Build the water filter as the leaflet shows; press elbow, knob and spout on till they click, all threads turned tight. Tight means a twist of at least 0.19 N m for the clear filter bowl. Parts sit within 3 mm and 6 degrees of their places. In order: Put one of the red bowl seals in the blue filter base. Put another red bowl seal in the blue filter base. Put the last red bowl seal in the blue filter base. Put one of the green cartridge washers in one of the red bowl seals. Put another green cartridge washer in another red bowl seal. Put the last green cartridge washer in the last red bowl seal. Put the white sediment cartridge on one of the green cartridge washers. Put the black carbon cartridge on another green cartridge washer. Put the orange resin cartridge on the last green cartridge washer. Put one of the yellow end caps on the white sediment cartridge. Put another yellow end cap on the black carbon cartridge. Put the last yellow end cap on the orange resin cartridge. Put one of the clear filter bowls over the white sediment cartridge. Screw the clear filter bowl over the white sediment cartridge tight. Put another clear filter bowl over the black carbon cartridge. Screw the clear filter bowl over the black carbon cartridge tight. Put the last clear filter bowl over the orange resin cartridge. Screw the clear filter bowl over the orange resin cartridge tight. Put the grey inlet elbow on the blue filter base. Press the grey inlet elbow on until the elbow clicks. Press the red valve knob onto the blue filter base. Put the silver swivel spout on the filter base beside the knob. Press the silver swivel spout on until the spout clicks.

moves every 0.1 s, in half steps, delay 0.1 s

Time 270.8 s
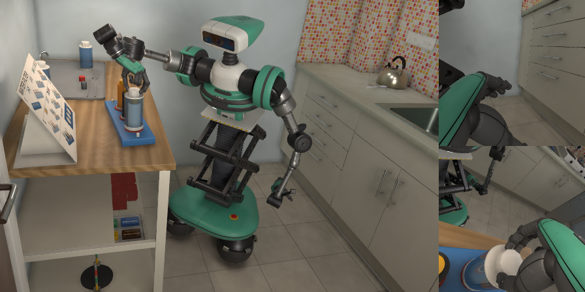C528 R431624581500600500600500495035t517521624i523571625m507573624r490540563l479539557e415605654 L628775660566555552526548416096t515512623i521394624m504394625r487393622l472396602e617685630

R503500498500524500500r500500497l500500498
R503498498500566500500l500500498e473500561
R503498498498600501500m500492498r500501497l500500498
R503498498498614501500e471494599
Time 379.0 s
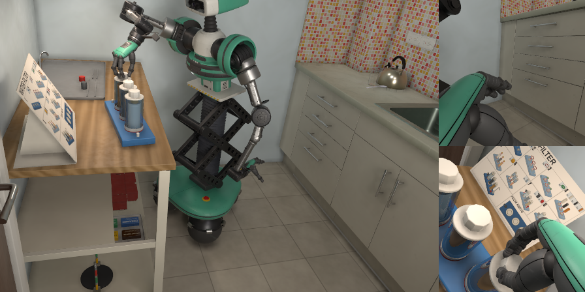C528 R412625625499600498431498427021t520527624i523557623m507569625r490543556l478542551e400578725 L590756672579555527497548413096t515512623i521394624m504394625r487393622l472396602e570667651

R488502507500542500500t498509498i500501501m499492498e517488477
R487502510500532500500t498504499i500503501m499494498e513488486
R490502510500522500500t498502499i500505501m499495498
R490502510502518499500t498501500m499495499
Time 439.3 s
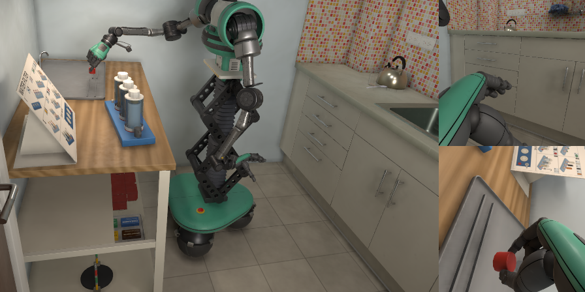C528 R358647701449586502496500400013t514527624i515566625m507544563r490542557l478541551e446604775 L573720615583555492461548422096t515512623i521394624m504394625r487393622l472396602e547632609

R574474435500460500500
R572482436500458500500
R571488435499458498500
R569492436499458498500
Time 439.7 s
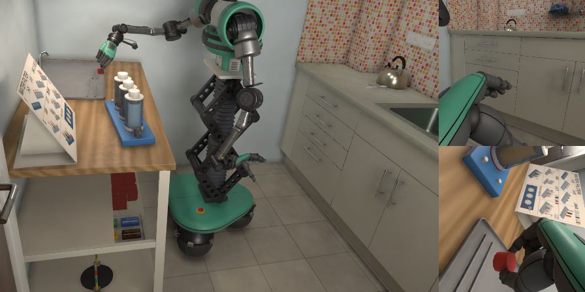C528 R373642688451586488525501403013t514527624i515566625m507545563r490542556l478542550e446605775 L573720615583555492461548422096t515512623i521394624m504394625r487393622l472396602e547632609

R571496435500460500500
R571498435500460500500
R573500434499460498500
R571498435499460498500
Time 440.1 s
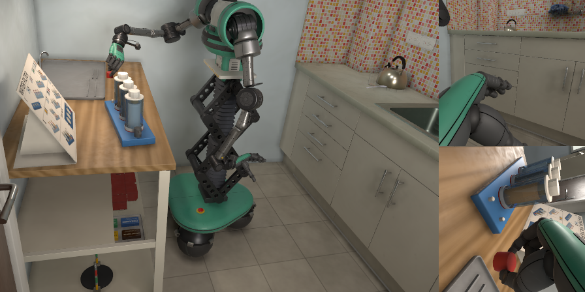C528 R387642674456586475550501414013t514527624i515566625m507545563r490542556l478542550e445606770 L573720615583555492461548422096t515512623i521394624m504394625r487393622l472396602e547632609

R571498435500460500500
R570498433500458500500
R571500435500458500500
R569502436500460500500
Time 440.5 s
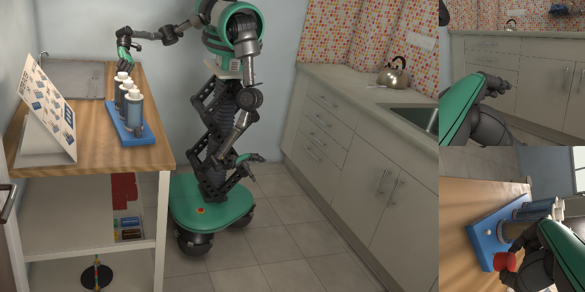C528 R400642662464586465570500429013t514527624i515566625m507545563r490542556l478542550e443608762 L573720615583555492461548422096t515512623i521394624m504394625r487393622l472396602e547632609

R556512448500468500500
R534528467500480500500
R517530486
R505518497499498498500
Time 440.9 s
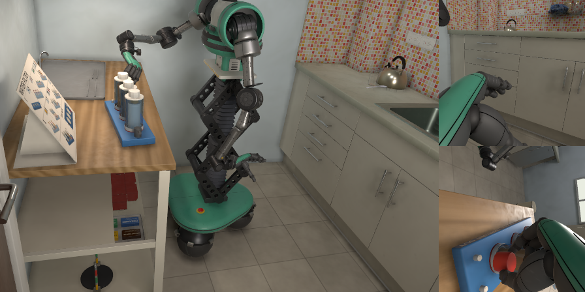C528 R411644651472586458584501446013t514527624i515566625m507545563r490542556l478542550e442610753 L573721615583555492461548422096t515512623i521394624m504394625r487393622l472396602e547632609

hold
hold
hold
R500514496500502500500
R499530494500504500500
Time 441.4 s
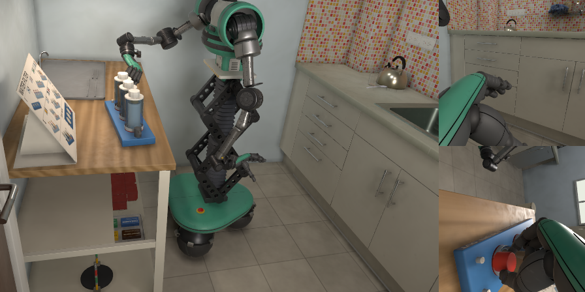C528 R412647651473586457585500447013t514527624i515566625m507545563r490542556l478542550e443611753 L573720615583555492461548422096t515512623i521394624m504394625r487393622l472396602e547632609

R500540491502506499500
R500536491e503504494
R501534493502504499500
R498528497
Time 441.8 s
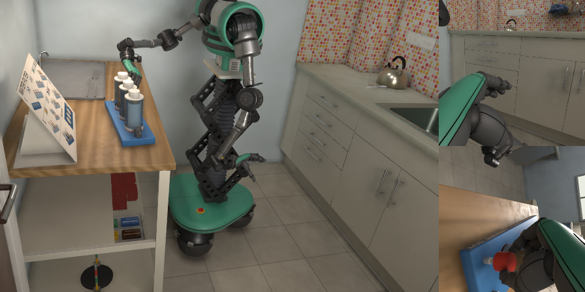C528 R412653649473587459583500445013t514527624i515566625m507545563r490542556l478542550e444613751 L573720615583555492461548422096t515512623i521394624m504394625r487393622l472396602e547632609

R500528500
R500522500
R502514499
hold
